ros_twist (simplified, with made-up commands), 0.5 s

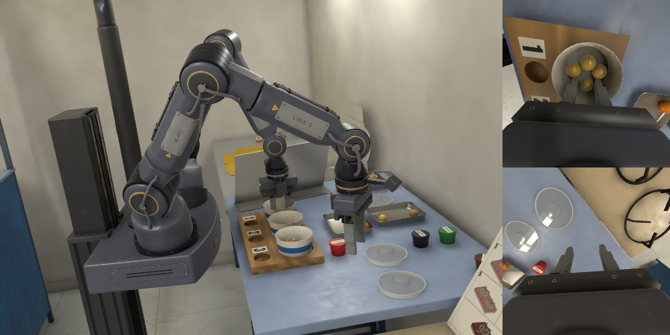R 503 -319 991, 0 1 -100, -50 -86 -1, 49. L 361 124 890, 0 1 -100, 99 17 0, 31. Base. Camera 329 -1271 1472, -3 96 -29, 99 0 -11

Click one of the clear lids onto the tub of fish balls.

right_twist: {linear: {x: -0.001, y: 0.000, z: 0.001}, angular: {x: 0.00, y: 0.00, z: 0.00}}
right_gripper: {position: 0.049}
left_twist: {linear: {x: 0.091, y: 0.032, z: 0.114}, angular: {x: -0.01, y: 0.00, z: -0.29}}
left_gripper: {position: 0.049}
cmd_vel: {linear: {x: 0.000, y: 0.000}, angular: {z: 0.000}}
